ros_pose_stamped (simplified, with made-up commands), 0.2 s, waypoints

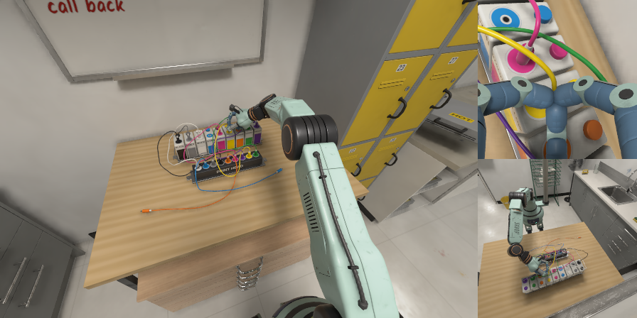R 780 -9 142, 56 57 -61, 72 -70 1, 0, tips 0 -12 132, 6 1 135, -5 2 131. Base. Camera 48 184 647, 68 -23 -70, -32 -95 0
pose: {position: {x: 0.7801, y: -0.0092, z: 0.1421}, orientation: {x: -0.825, y: -0.350, z: -0.410, w: 0.169}}
gripper: {position: 0.0000}
thumb: {thumb_x: 0.0000, thumb_y: -0.0117, thumb_z: 0.1317}
index: {index_x: 0.0063, index_y: 0.0009, index_z: 0.1347}
middle: {middle_x: -0.0052, middle_y: 0.0022, middle_z: 0.1307}
base: {forward: 0.0000, left: 0.0000, turn_left: 0.000}

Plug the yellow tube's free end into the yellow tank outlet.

pose: {position: {x: 0.7820, y: -0.0098, z: 0.1421}, orientation: {x: -0.823, y: -0.349, z: -0.416, w: 0.167}}
thumb: {thumb_x: 0.0000, thumb_y: -0.0142, thumb_z: 0.1303}
index: {index_x: 0.0068, index_y: 0.0039, index_z: 0.1277}
middle: {middle_x: -0.0092, middle_y: 0.0052, middle_z: 0.1282}
base: {forward: -0.0001, left: -0.0002, turn_left: 0.000}
